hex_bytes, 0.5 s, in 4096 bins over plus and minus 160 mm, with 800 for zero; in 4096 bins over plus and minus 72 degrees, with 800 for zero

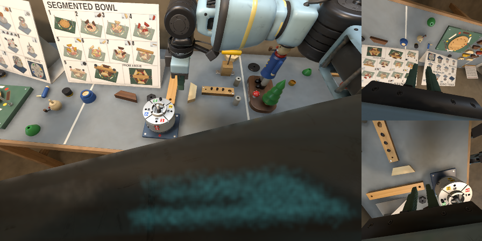R 2 398 375, 0 100 0, -9 0 -100, 22. L -476 225 242, -14 82 56, -98 -19 4, 21. Base. Head -15 60. Camera 540, 0 87 50, 100 0 0

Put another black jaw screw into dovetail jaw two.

C3A49F93A800800800CCF800800800800800800CE3800800800800800
